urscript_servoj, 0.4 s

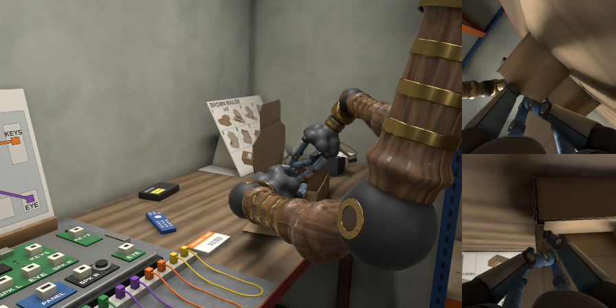R joints -44 34 81 89 -1 -85 -112, 764 -235 60, 45 33 -83, 16 89 43, 0, tips 0 29 156, 21 -6 186, -1 39 190, -32 4 190. L joints 69 12 -90 81 97 -47 -95, 643 -70 69, 39 -91 -17, -5 17 -98, 0, tips 0 -28 160, 32 -6 189, -1 -37 190, -30 -3 189. Torso joints 445. Base. Camera -68 725 401, 75 -62 -22, -63 -78 1
servoj([-0.7698, 0.5979, 1.4083, 1.5592, -0.0244, -1.4804, -1.9604]) # right
rq_move(255) # right
set_thumb([0.000, 0.029, 0.156]) # right
set_index([0.021, -0.006, 0.186]) # right
set_middle([-0.001, 0.039, 0.190]) # right
set_ring([-0.032, 0.004, 0.190]) # right
servoj([1.2015, 0.2040, -1.5724, 1.4102, 1.6859, -0.8177, -1.6503]) # left
rq_move(255) # left
set_thumb([0.000, -0.028, 0.160]) # left
set_index([0.032, -0.006, 0.189]) # left
set_middle([-0.001, -0.037, 0.190]) # left
set_ring([-0.030, -0.003, 0.189]) # left
set_torso([0.445])
set_base([0.000, 0.000, 0.0000])

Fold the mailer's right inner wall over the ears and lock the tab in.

servoj([-0.7591, 0.6026, 1.3982, 1.5541, -0.0349, -1.4880, -1.9610]) # right
set_thumb([0.000, 0.029, 0.157]) # right
set_index([0.025, -0.001, 0.188]) # right
set_middle([-0.001, 0.035, 0.190]) # right
servoj([1.1781, 0.1856, -1.5355, 1.3631, 1.7362, -0.8328, -1.7159]) # left
set_thumb([0.000, -0.031, 0.158]) # left
set_index([0.037, 0.004, 0.191]) # left
set_middle([-0.001, -0.034, 0.190]) # left
set_ring([-0.036, 0.015, 0.190]) # left
set_torso([0.444])
set_base([0.000, 0.000, 0.0005])
